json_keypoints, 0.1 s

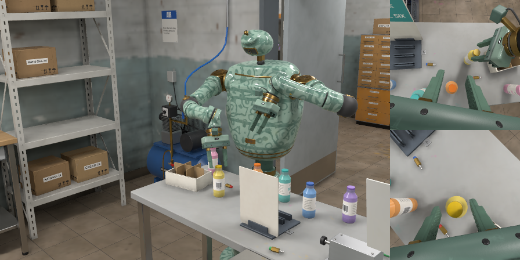R 557 86 141, 24 30 -92, 78 -63 0, 53. L 475 215 294, 49 -22 -84, -43 -90 -1, 40. Base. Camera 1972 1072 765, -76 -59 -26, -61 79 -3
{"right": {"points": [528.0, 49.5, 251.8, 528.2, 108.7, 141.2, 585.1, 62.9, 140.9]}, "left": {"points": [416.2, 242.1, 395.7, 462.1, 188.3, 294.2, 487.7, 242.6, 294.7]}, "base": [0.0, 0.0, 0.000]}

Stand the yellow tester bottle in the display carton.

{"right": {"points": [527.8, 50.4, 243.2, 528.0, 109.6, 132.6, 584.9, 63.8, 132.3]}, "left": {"points": [416.0, 241.9, 395.8, 462.0, 188.1, 294.4, 487.6, 242.4, 294.9]}, "base": [0.0, -0.2, 0.000]}
